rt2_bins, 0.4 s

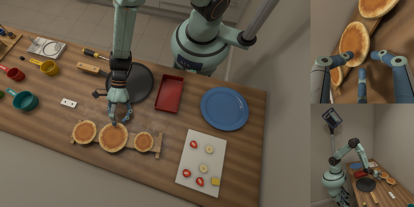R 558 -146 49, 73 25 -64, -61 -20 -77, 42, tips 0 -29 147, 25 15 146, -25 14 146. Base. Camera 656 128 723, -33 -22 -92, -48 88 -4

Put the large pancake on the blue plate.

0 129 128 124 128 128 128 180 128 128 128 128 128 128 128 128 128 128 128 128
